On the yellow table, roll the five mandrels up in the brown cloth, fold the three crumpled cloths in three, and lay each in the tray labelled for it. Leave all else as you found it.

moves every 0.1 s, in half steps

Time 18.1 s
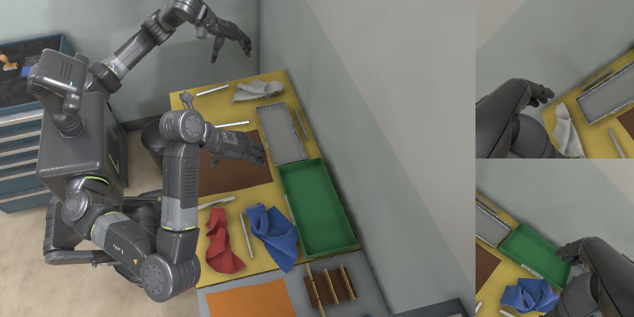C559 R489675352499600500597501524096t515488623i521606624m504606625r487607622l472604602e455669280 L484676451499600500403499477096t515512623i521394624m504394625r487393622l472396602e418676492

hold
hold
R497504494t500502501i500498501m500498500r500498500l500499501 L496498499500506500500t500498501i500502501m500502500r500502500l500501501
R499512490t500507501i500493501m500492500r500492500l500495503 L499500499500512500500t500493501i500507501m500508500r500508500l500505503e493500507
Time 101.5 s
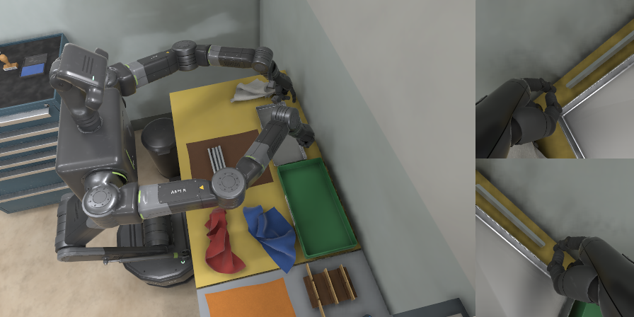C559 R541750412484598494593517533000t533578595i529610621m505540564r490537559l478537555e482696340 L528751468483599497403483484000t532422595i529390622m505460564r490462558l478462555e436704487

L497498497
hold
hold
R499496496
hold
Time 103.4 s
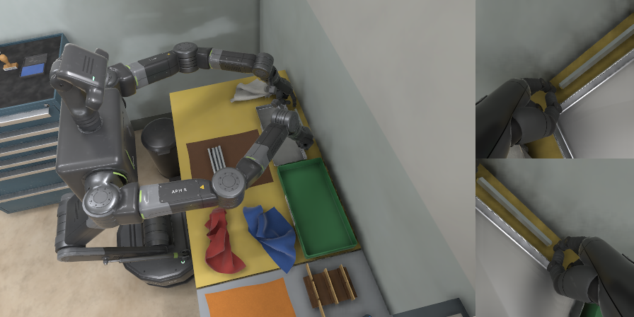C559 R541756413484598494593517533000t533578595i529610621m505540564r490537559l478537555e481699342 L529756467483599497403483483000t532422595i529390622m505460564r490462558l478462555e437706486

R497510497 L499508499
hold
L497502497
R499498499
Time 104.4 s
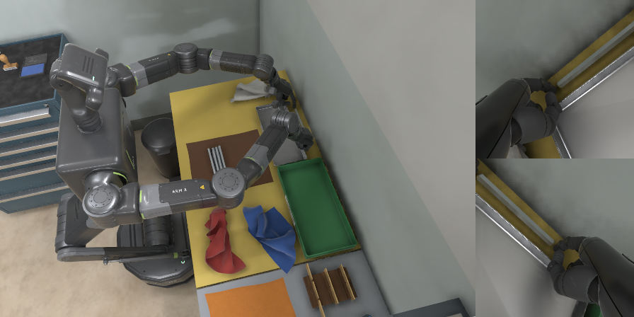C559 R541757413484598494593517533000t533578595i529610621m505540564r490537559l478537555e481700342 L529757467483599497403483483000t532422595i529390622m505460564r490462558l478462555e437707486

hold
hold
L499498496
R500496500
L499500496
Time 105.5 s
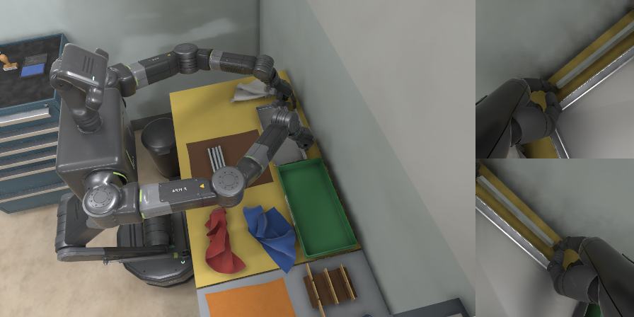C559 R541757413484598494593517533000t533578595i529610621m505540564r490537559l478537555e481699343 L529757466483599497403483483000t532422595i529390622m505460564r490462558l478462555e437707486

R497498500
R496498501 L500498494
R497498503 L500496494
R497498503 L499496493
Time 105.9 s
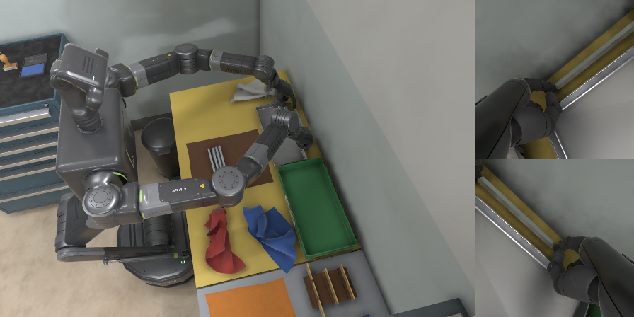C559 R541757414484598494593517533000t533578595i529610621m505540564r490537559l478537555e481699343 L529757465483599497403483483000t532422595i529390622m505460564r490462558l478462555e437707485

R497498503 L499496493
R496496501
R496496501 L500498494
R496496501
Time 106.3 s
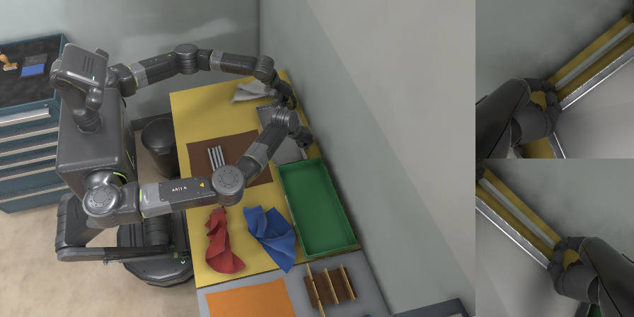C559 R541757415484598494593517533000t533578595i528610622m505540564r490537559l478537555e481699344 L529757465483599497403483483000t532422595i528390622m505460564r490462558l478462555e438707485

hold
Ri502500500
Li502499499
hold
Ri503501499
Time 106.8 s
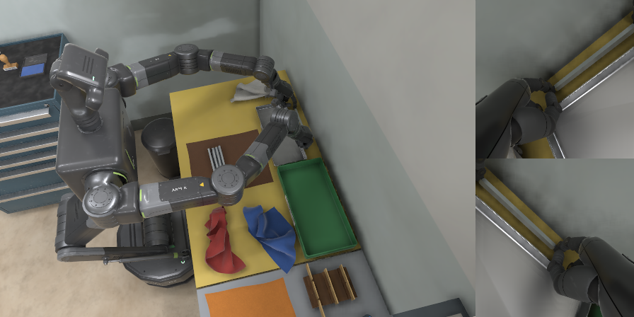C559 R541757415484598494593517533000t533578595i528609622m505540564r490537559l478537555e481699344 L529757465483599497403483483000t532422595i528391621m505460564r490462558l478462555e438707485

R497498500 L497496494
hold
L499496496i503500500
Ri503501499
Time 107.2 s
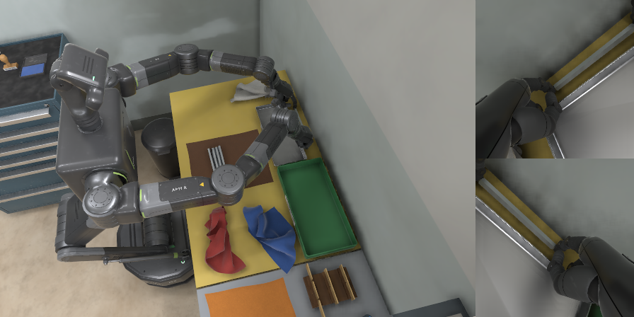C559 R541757415484598494593517533000t533578595i528609621m505540564r490537559l478537555e481699344 L529757465483599497403483483000t532422595i527390621m505460564r490462558l478462555e438707485

R497496500
R497492500 L499492496
R497488500i504501500 L499488496i503499500
R497484500 L499482496500502500500
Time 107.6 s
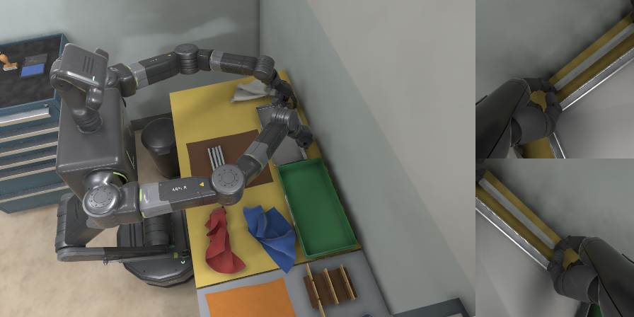C559 R541757415484598494593517533000t533578595i528609621m505540564r490537559l478537555e481699344 L529757465483599497403483482000t532422595i528390621m505460564r490462558l478462555e438707485

R497480500i504501500 L499478496i504499500
R497476500 L500476494
R497474500 L500474494
R497474500 L499474493i504499499
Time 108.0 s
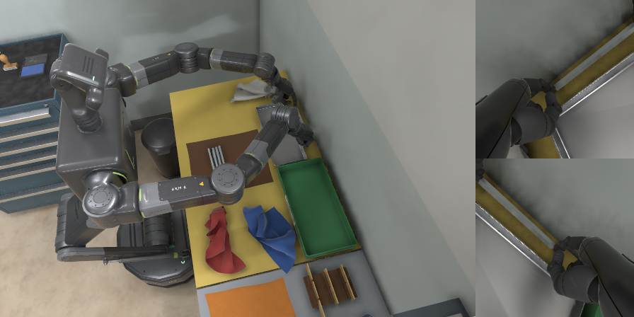C559 R541753415484598494593517532000t533578595i529609621m505540564r490537559l478537555e481697344 L529753465483598497403483482000t532422595i528390622m505460564r490462558l478462555e438705485

R496474501 L497472494
R496474501 L499474496
R496474501i503502499 L499474496i504500499
R497476500 L500476494
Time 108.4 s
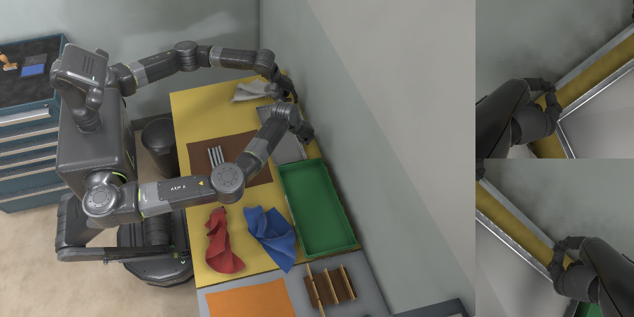C559 R541749415484598494593518532000t533578595i529609621m505540564r490537559l478537555e481695344 L529749465483598497403483482000t532422595i529390621m505460564r490462558l478462555e438703485

R497480500 L500478494
R497484500 L500482494i503500500
R497488500 L497486494i503499500
hold
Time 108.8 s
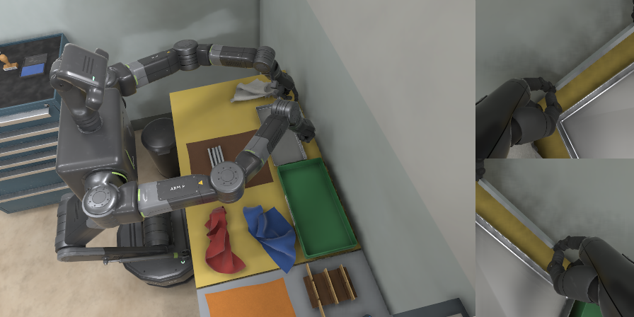C559 R541746415484598494593517532000t533578595i529610621m505540564r490537559l478537555e481694344 L529747465483598497403483482000t532422595i529391621m505460564r490462558l478462555e439702485

Li503500500
Li503500500
hold
Li503499500
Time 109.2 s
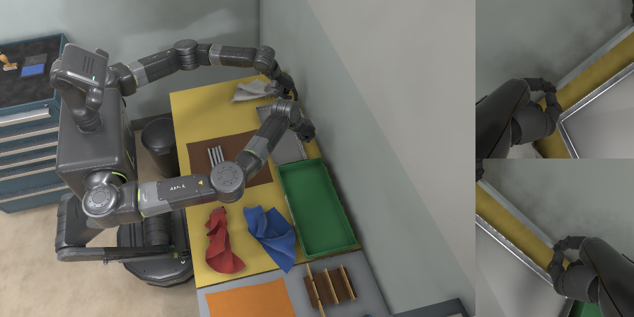C559 R541746415484598494593517532000t533578595i529610621m505540564r490537559l478537555e481694344 L529746465483598497403483482000t532422595i529391622m505460564r490462558l478462555e438702485

Ri503501500 B492500500
B478500500
Li503499499 B461500500
Li503498499 B449500500
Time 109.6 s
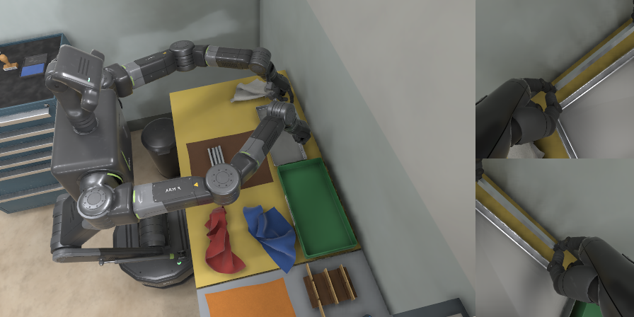C559 R535747413483598494593518532000t533578595i529610622m505540564r490537559l478537555e474693341 L523747463482598497403482482000t532422595i529391622m505460564r490462558l478462555e431702484

R487488498i504502499 B443500500
Li503499499 B447500500
B456500500
B471500500
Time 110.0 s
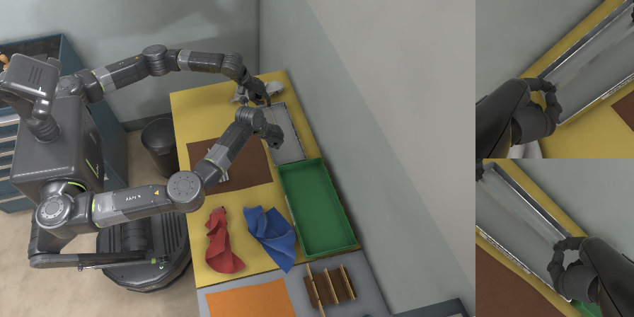C559 R511745407484599494593517532000t533578595i529611621m505540564r490537559l478537555e453694337 L500745458483599497403483482000t532422595i529390621m505460564r490462558l478462555e410702479

Ri503501499 B487500500
Li503499500
hold
Ri503501499
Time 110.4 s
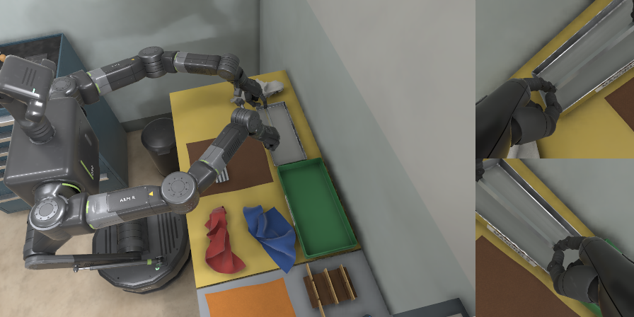C559 R510746407484598494593517532000t533578595i529610621m505540564r490537559l478537555e449694337 L498746457483598497403483482000t532422595i529390621m505460564r490462558l478462555e407702477

hold
hold
L497494494
hold
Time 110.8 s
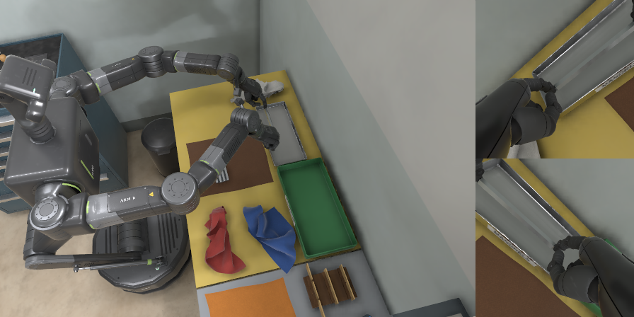C559 R509746407484598494593517532000t533578595i529610621m505540564r490537559l478537555e450693336 L497746457483598497403483482000t532422595i529390621m505460564r490462558l478462555e407702478

hold
hold
Ri503501500
R493496499 L496494493i503500499
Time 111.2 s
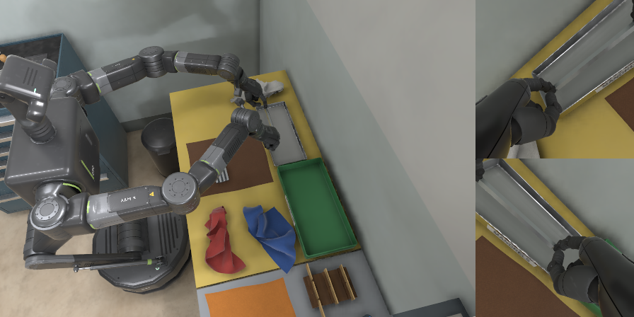C559 R510746407484598494593517532000t533578595i529610621m505540564r490537559l478537555e449694336 L498746457483598497403483482000t532422595i529390621m505460564r490462558l478462555e407702478

R489498491 L490496487
R483498486 L483496480
R475498477i502501500 L476496473i503500500
R466496471 L469496466i503499500
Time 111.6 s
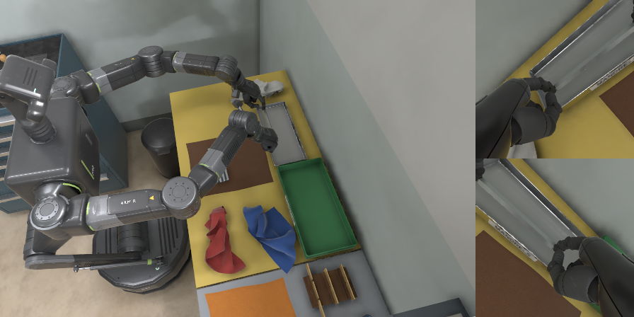C559 R507746405484598494593517532000t533578595i529610622m505540564r490537559l478537555e450694331 L495746455483598497403483482000t532422595i529391621m505460564r490462558l478462555e406703479

R461496463 L462496461
R457496459i503502499 L455496457
R452498454 L449496457
R448498450501498501500 L445498456
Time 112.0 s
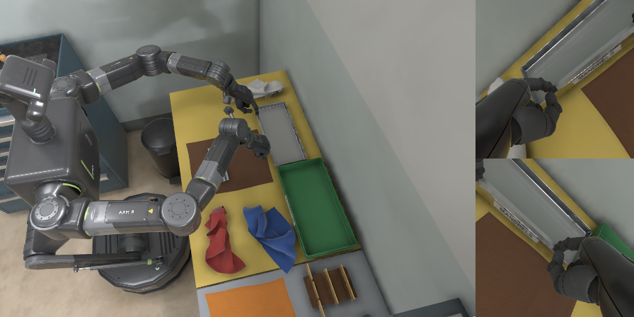C559 R500746397484599494593517533000t533578595i529611622m505540564r490537559l478537555e451694319 L488746448483599497403483483000t532422595i529390621m505460564r490462558l478462555e402704483

R447498449i503502498 L445498459
R447498446 L444496457
R447498449i502501499 L444496460
R445498450i501498500 L442498461
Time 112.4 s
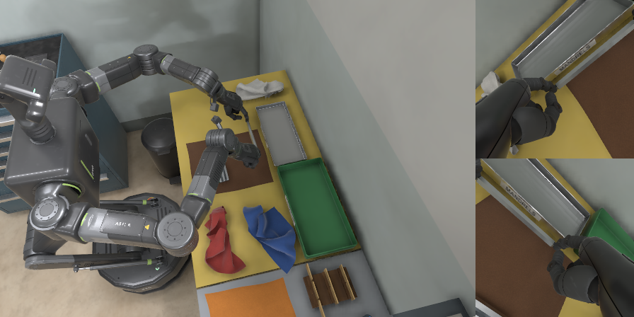C559 R491746389484599495593517533000t533578595i531612620m505540564r490537559l478537555e450694306 L479746441483599497403483483000t532422595i531390621m505460564r490462558l478462555e399706486

R445498453i500498500 L444498463i499500500
R444498457i498498501 L444498460i498500500
R442500464 L444498454
R441502468i498500501 L444502454i498500500
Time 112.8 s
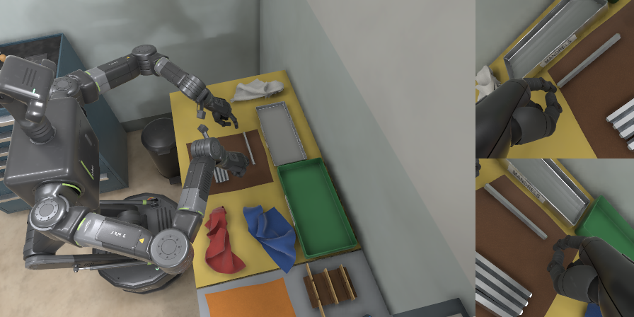C559 R481746381484599495593517534000t533578595i530610621m505540564r490537559l478537555e448694296 L468746434484599497403483483000t532422595i530390621m505460564r490462558l478462555e397708487

R441504468 L442504456i499500500
R442506467 L444506460
R445508467 L444506463
R446510471 L447508466
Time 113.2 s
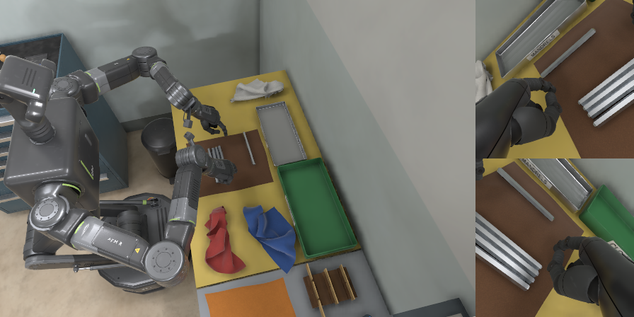C559 R470747375484599494593517534000t533578595i529610621m505540564r490537559l478537555e445694289 L457747426484599497403483483000t532422595i529390621m505460564r490462558l478462555e396710487

R452508477 L454508470
R459506481 L461508474
R468504484 L468506479
R475504488 L475504483
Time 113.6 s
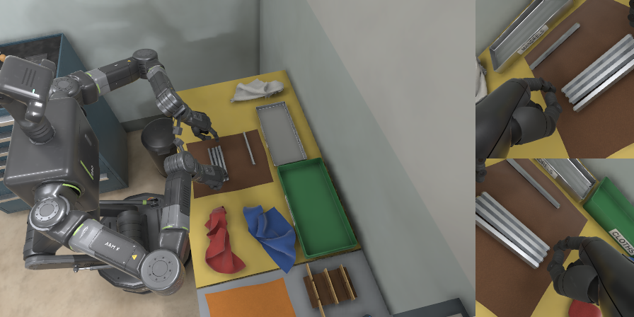C559 R460749370484599494593517534000t533578595i529610621m505540564r490537559l478537555e444695285 L448749420483599497403483483000t532422595i529390621m505460564r490462558l478462555e396712486

R483502494
hold
L499498499
hold
hold
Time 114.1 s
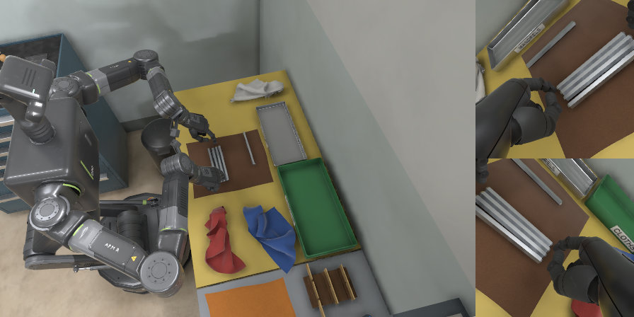C559 R459750369483598494593517533000t533578595i529610621m505540564r490537559l478537555e443696284 L447749418483599497403483483000t532422595i529390621m505460564r490462558l478462555e396712486

R499496496 L510494501
R497494489500500497500 L528490503500498497500
R497490480 L555486502501498493500
R495486472501498496500 L579484501501496490500
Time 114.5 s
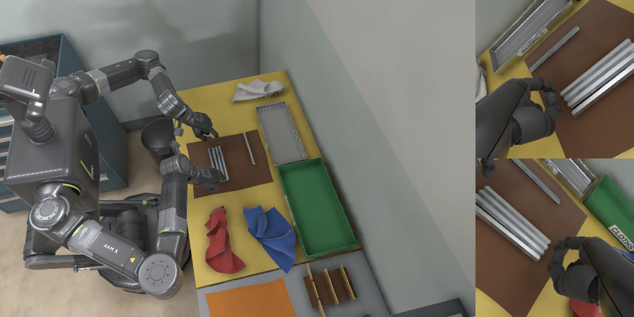C559 R458749368484599494593517534000t533578595i529610621m505540564r490537559l478537555e442695282 L452748419485599497403484482000t532422595i529390621m505460564r490462558l478462555e398712485

R496484467501498496500 L595486499502496487500
R495484466503498494500 L600490499502496487500e534488466
R495484466503498494500 L598496497503496489500
R495482466503498494500 L599502495503496489500
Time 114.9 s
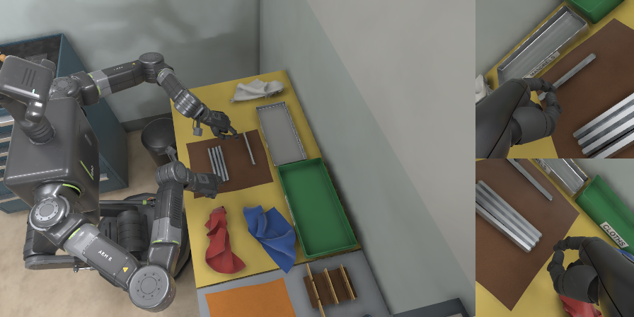C559 R458747362487599495593514535000t533578595i529610621m505540564r490537559l478537555e438694275 L469747418491600498402490480000t532422595i529390621m505460564r490462558l478462555e405710478

R495484466501498496500 L598508491503496489500
R495484466501498496500 L599514490503496489500
R493486470501498496500 L588516489501496490500
R495488477 L569516491500496492500
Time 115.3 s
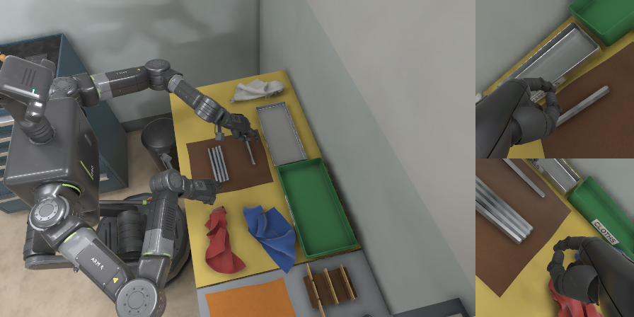C559 R457744355491600497593510536000t533578595i529610621m505540564r490537559l478537555e433693268 L490749416497600500403497477000t532422595i529390621m505460564r490462558l478462555e412710468

R494492486500500497500 L542510495
R497494494 L518506499501498496500
hold
hold
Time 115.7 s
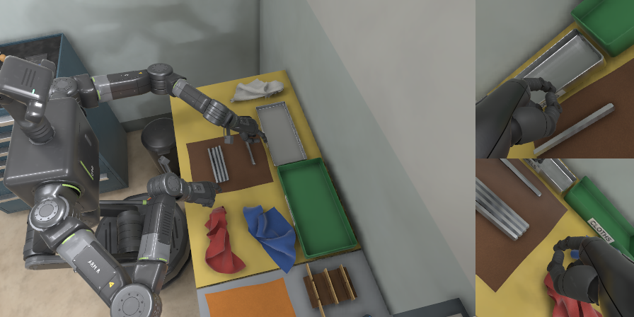C559 R457743353492600497593508536000t533578595i529610621m505540564r490537559l478537555e432693266 L496751416499600500403499476000t532422595i529390621m505460564r490462558l478462555e414711464

hold
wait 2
R497498503
R496498504 L497498503
hold
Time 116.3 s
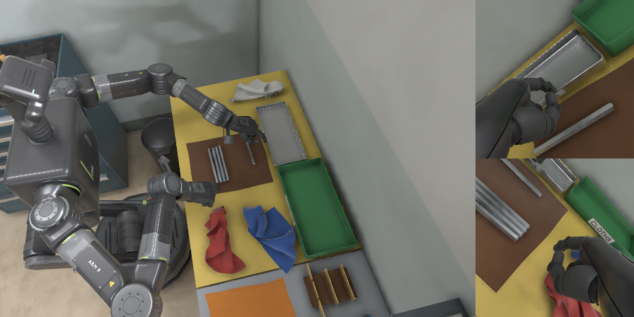C559 R457743353492600497593509536000t533578595i529610621m505540564r490537559l478537555e432693266 L496751416500600500403500476000t532422595i529390621m505460564r490462558l478462555e414711464

R497498503
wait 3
Lt500508509i498501501
Lt497530525i493502502m500499503r500500501
Lt489567531i489503502m501498507r500500502l500500501
